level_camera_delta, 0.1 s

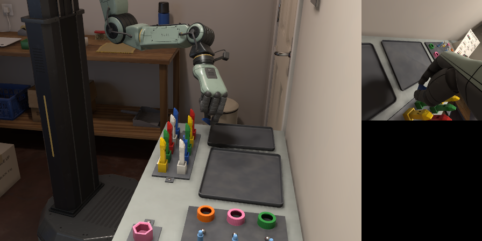R 95 503 1095, -13 99 -4, 35 1 -94, 5, tips 20 40 149, 21 75 150, 8 54 76, -13 52 67. Base. Camera 617, 0 42 91, 100 -1 0

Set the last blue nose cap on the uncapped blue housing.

R466482460495527523495t501510497i501491498m500500500r500500500
